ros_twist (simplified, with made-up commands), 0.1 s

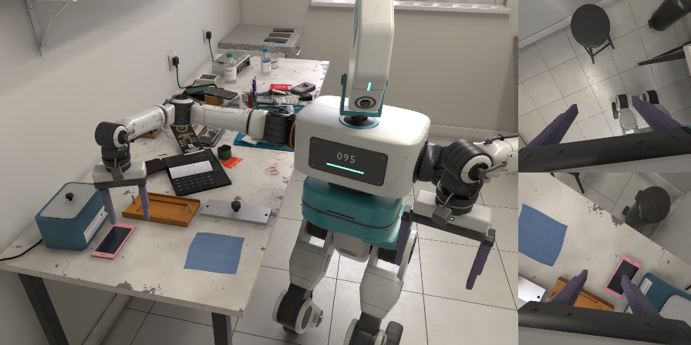R 432 -510 107, 0 0 -100, 61 -79 0, 80. L 350 267 211, 0 0 -100, 0 -100 0, 128. Base. Camera 1065 264 854, -73 -41 -54, -49 87 -1

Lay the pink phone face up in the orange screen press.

right_twist: {linear: {x: 0.020, y: -0.135, z: -0.028}, angular: {x: 0.02, y: 0.02, z: -0.74}}
right_gripper: {position: 0.080}
left_twist: {linear: {x: 0.000, y: 0.000, z: 0.000}, angular: {x: 0.00, y: 0.00, z: 0.00}}
left_gripper: {position: 0.128}
cmd_vel: {linear: {x: 0.000, y: 0.000}, angular: {z: 0.00}}
